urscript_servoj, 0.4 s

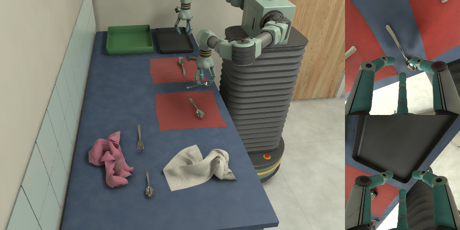R joints 93 57 -85 120 -124 117 25, 420 -271 119, 0 0 -100, -100 1 0, 49, tips 0 -33 146, 28 16 146, -28 16 146. L joints 94 49 -101 125 -123 98 -41, 400 212 42, 0 0 -100, 3 -100 0, 40, tips 0 28 146, 24 -14 146, -24 -14 146. Torso joints 338. Base. Camera 747 1569 874, -11 -79 -61, -99 13 0
servoj([1.6293, 0.9903, -1.4885, 2.0954, -2.1668, 2.0404, 0.4321]) # right
rq_move(167) # right
set_thumb([0.000, -0.033, 0.146]) # right
set_index([0.028, 0.016, 0.146]) # right
set_middle([-0.028, 0.016, 0.146]) # right
servoj([1.6363, 0.8507, -1.7712, 2.1891, -2.1505, 1.7115, -0.7219]) # left
rq_move(183) # left
set_thumb([0.000, 0.028, 0.146]) # left
set_index([0.024, -0.014, 0.146]) # left
set_middle([-0.024, -0.014, 0.146]) # left
set_torso([0.338])
set_base([0.000, 0.000, 0.0000])

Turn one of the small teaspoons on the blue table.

rq_move(166) # right
set_index([0.028, 0.017, 0.146]) # right
set_middle([-0.028, 0.017, 0.146]) # right
servoj([1.6050, 0.8476, -1.7829, 2.1839, -2.1779, 1.6882, -0.7084]) # left
set_index([0.025, -0.014, 0.146]) # left
set_base([0.000, 0.000, -0.0003])
